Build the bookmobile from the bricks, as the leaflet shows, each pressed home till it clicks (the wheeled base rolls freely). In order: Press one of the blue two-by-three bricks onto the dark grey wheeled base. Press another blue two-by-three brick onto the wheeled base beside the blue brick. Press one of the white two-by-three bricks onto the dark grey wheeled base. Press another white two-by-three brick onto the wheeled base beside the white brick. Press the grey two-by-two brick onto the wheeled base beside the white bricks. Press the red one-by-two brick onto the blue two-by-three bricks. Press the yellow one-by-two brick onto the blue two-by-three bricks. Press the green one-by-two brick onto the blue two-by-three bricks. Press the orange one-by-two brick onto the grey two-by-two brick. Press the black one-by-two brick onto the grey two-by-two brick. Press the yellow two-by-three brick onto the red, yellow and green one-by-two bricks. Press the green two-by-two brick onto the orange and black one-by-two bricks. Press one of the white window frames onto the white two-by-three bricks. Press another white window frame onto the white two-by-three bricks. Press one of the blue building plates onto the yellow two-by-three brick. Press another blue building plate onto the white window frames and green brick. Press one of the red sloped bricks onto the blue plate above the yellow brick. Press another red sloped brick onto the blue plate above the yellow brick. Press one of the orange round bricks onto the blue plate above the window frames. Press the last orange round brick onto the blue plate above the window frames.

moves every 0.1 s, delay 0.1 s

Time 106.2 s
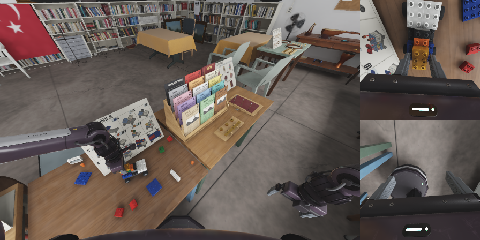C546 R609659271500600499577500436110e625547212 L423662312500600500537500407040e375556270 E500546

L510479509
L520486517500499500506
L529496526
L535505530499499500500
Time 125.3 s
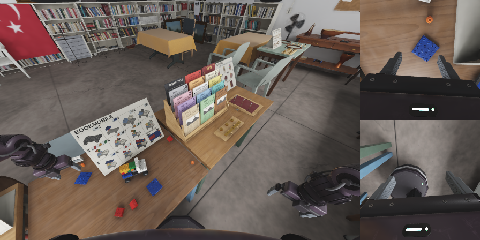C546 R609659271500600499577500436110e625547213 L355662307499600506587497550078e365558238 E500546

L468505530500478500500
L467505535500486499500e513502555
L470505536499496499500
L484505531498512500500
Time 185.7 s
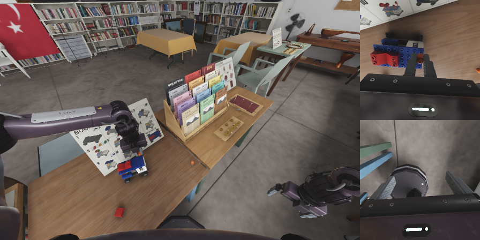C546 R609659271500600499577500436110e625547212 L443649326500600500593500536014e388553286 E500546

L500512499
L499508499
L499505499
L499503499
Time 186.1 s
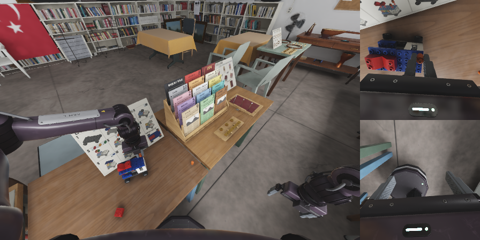C546 R609659271500600499577500436110e625547212 L443654327500600500593500536014e389556286 E500546

hold
L499501499
L499501499
L499501499
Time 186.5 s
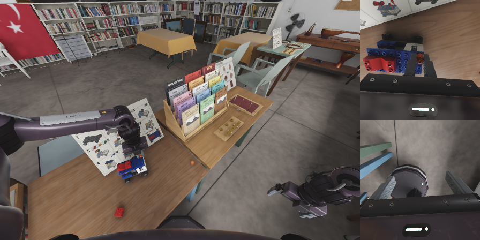C546 R609659271500600499577500436110e625547212 L443655327500600500593500536014e389556287 E500546

hold
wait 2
L499501499
L499502499
L499502499
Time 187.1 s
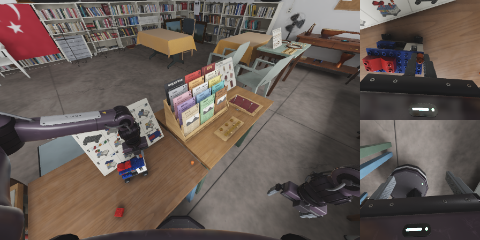C546 R609659271500600499577500436110e625547212 L443656327500600500593500536014e389556287 E500546

L499503499
L499503499
hold
L499502499
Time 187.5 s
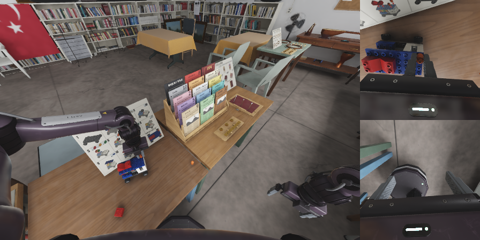C546 R609659271500600499577500436110e625547212 L443656327500600500593500536014e389557287 E500546

hold
hold
hold
L499501499
L499500499500500500510
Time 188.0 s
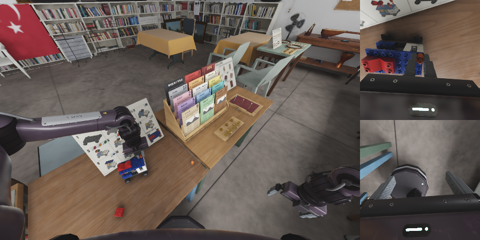C546 R609659271500600499577500436110e624547212 L443657327500600500593500536014e389557287 E500546

hold
hold
hold
hold
L499499499
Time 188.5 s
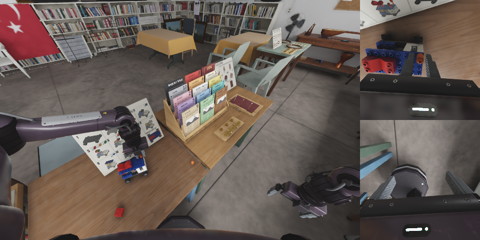C546 R609659271500600499577500436110e625547212 L443657327500600500593500536024e389557287 E500546

L499497499
L499488499
L502479499500498500500
L515481499500491500500
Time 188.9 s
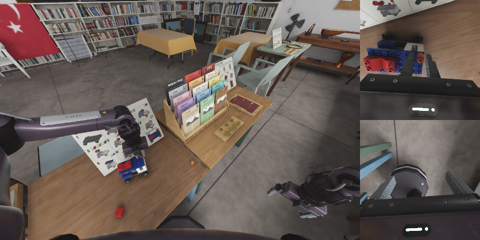C546 R609659271500600499577500436110e625547212 L443654327500600500593500536024e389556286 E500546

L529489499500483500506
L541500500500477500500e527504523
L549508501500474500500e537509527
L551513500500473500500e542507526
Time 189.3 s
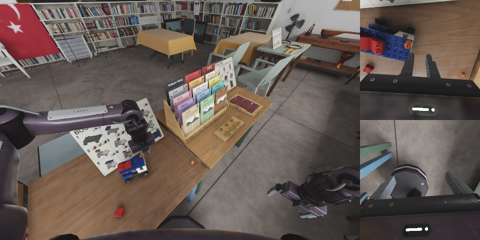C546 R609659271500600499577500436110e625547212 L455650327500600500582500557024e396555292 E500546

L550514499501473500500e544506523
L549514499501473500500e545513519
L549515499500473499500e545519515
L549515500500473499500e545518511
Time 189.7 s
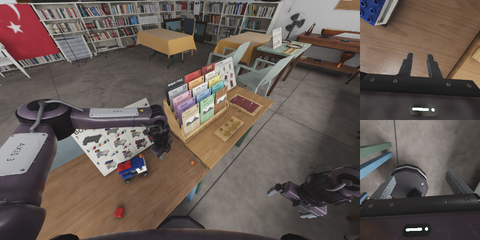C546 R609659271500600499577500436110e624547212 L477656327499600500552501585030e414560302 E500546

L549515500501472500500
L549515499501472500500
L548516499501474499500
L540515499501477499500
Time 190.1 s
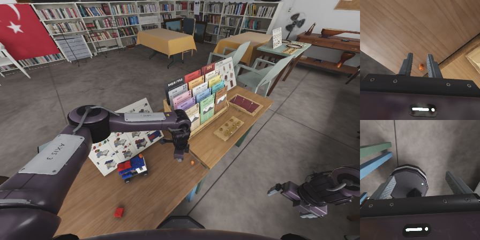C546 R609659271500600499577500436110e624547211 L500663327499600500512500599030e435568305 E500546

L531513500501481500500
L520511500500487500500
L510508499500493499500
L503504499501497499500
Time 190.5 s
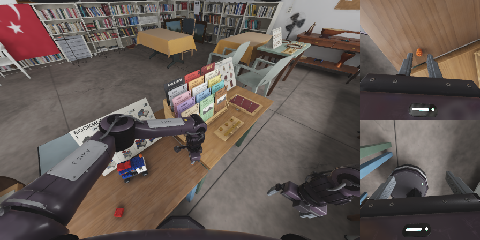C546 R608659271500600499577500436110e624547212 L514669327499600500483500599030e450574303 E500546

hold
hold
hold
L498507499
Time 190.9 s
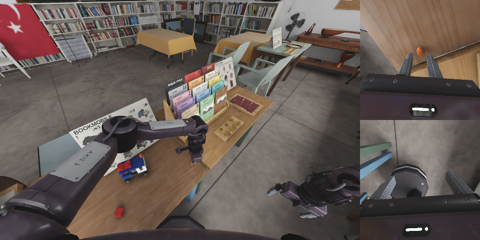C546 R608659271500600499577500436110e624547212 L515671327500600500480500598030e451575302 E500546

L498514499
L498517499
L499516500
L499512499
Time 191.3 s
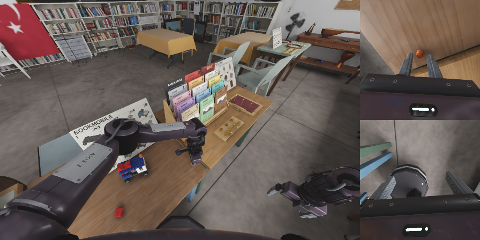C546 R608659271500600499577500436110e624547212 L515676327500600500480500598030e452578301 E500546

L499507499500500500470
L499503499
hold
hold
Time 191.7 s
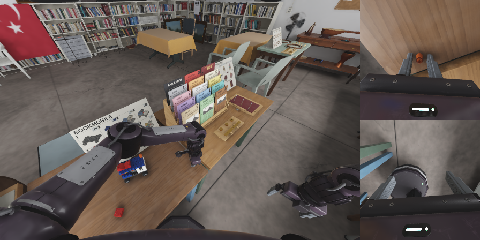C546 R608659271500600499577500436110e624547212 L515680327500600500480500598030e453580300 E500546

hold
hold
hold
hold
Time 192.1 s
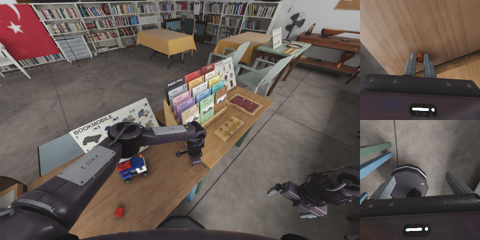C546 R608659271500600499577500436110e624547212 L515680327500600500480500598014e453580301 E500546

hold
L499493499
L497486498500501500500
L487480497500509500500e486484507
L476476495500517500500
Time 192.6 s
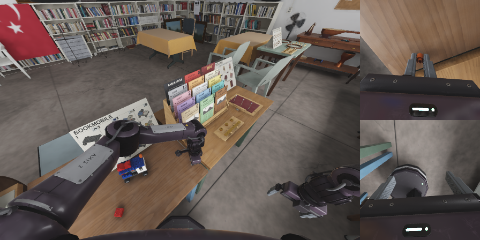C546 R608659271500600499577500436110e624547211 L514676327500600500483500599014e452579301 E500546

L464474493500523500500
L456476491499526500500
L452479490499527500500
L452481490499527500500
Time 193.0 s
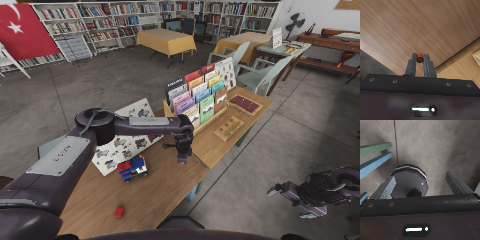C546 R608659271500600499577500436110e624547212 L498665324500600501519499598014e435569305 E500546

L452481491499527500500
L452481491500527501500
L452482491500527501500e460478487
L451482491500527500500e459478482
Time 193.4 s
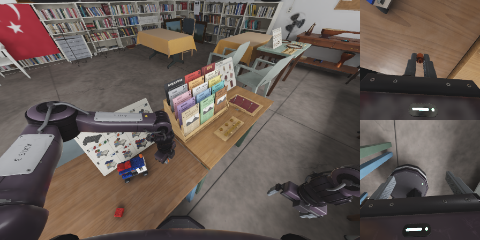C546 R609659271500600499577500436110e624547212 L477657320500600501558500582014e414561302 E500546

L451482490499527500500
L452483491499526500500
L458488492500523500500
L467491493500519500500
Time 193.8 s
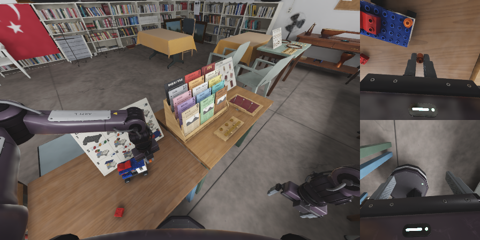C546 R609659271500600499577500436110e625547212 L456649317500600500585500553014e396552292 E500546

L477497495500513501500
L487501497500508500500
L494503499500504500500
L497503499
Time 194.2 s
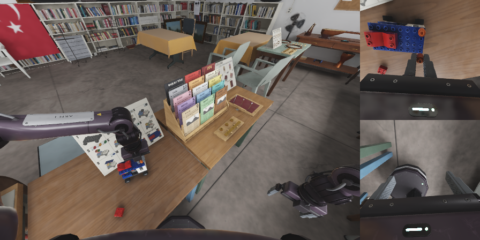C546 R609659271500600499577500436110e625547212 L448649316500600500593500536014e388550285 E500546

L499502499
hold
hold
L500506499
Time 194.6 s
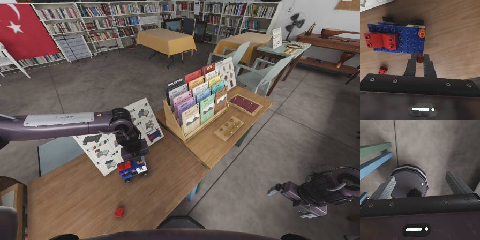C546 R609659271500600499577500436110e625547212 L447649316500600500593500536014e387551285 E500546

L500512499
L500511499
L500507500500500500500
L499505499
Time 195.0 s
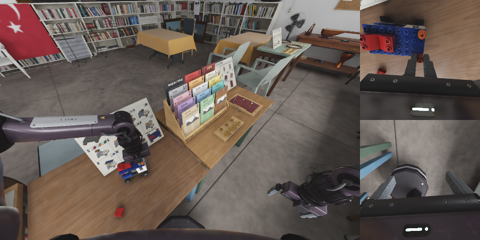C546 R609659271500600499577500436110e625547212 L448654316500600500593500536014e388553286 E500546

L499503499
L499502499
hold
L499501499
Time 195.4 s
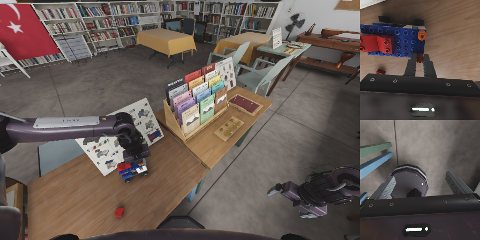C546 R609659271500600499577500436110e625547212 L448655316500600500593500536014e389553286 E500546

hold
L499501499
hold
hold
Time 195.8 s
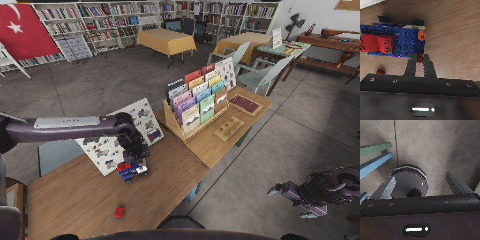C546 R609659271500600499577500436110e624547212 L448655316500600500593500536014e389554286 E500546

L499502499e502497502
L499503499
L499503499
hold
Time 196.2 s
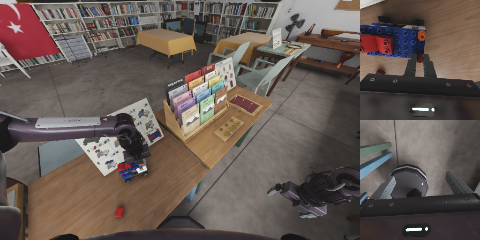C546 R609659271500600499577500436110e625547212 L448656316500600500593500536014e389553287 E500546

L499502499
hold
L499503499
hold
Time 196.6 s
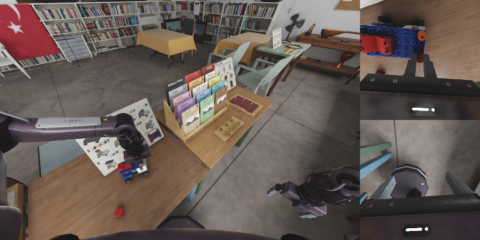C546 R609659271500600499577500436110e625547212 L448656316500600500593500536014e389553287 E500546

hold
hold
hold
L498501498
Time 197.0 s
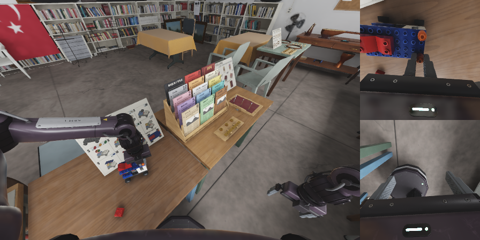C546 R609659271500600499577500436110e624548212 L448656316500600500593500536014e389553287 E500546

L498500498500500500510
hold
hold
hold
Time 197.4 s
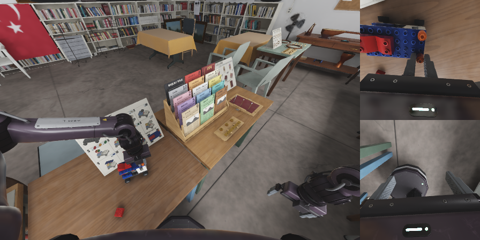C546 R609659271500600499577500436110e625547212 L448656316500600500593500536023e389553286 E500546

L499497499
L499488499
L497479498
L487477490
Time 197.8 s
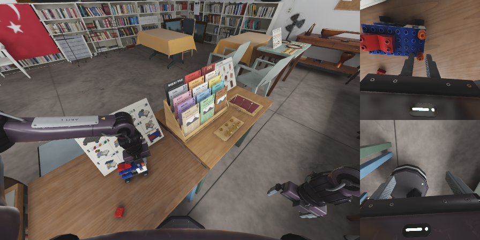C546 R609659271500600499577500436110e625547212 L448653315500600500593500536024e388552286 E500546

L475480481500500500540
L463487472500500500540
L456493467500500500540
L454496466500500500540
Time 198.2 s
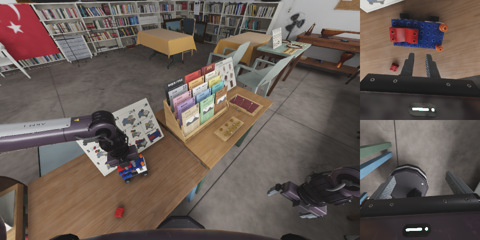C546 R609659271500600499577500436110e624547212 L435646306500600501593500536024e378550274 E500546

L454498465499500500540
L454498465499500500539
L454499465
L455499465
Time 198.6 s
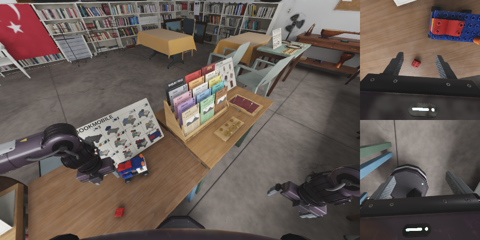C546 R609659271500600499577500436110e625547212 L415644292500600500593500536077e366555246 E500546

L455499465500500500500e503513431
L455500465e508499436
Re500502500 L455501466e512485446
L460502471e513479459
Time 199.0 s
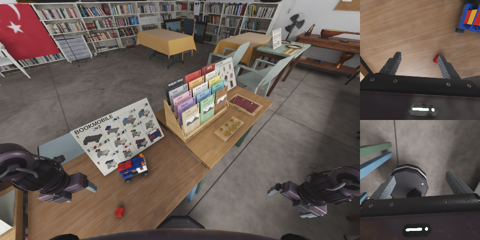C546 R609658272500600500577500436110e625548213 L395644277501600500593499536080e367559215 E500546

L469503476e511479472
L479505485e507488483
L489506491e504496492
Re500498501 L495504496e501498497
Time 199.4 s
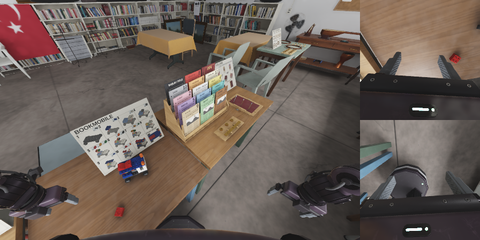C546 R609658272500600499577500436110e625548213 L382646268500600500593500536080e371551201 E500546

hold
hold
hold
hold
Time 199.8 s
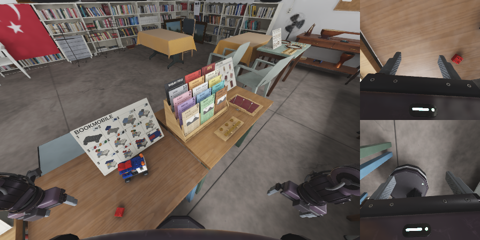C546 R609659272500600499577500436110e625547213 L382647268500600500593500536080e372551201 E500546

L500499499
hold
hold
hold
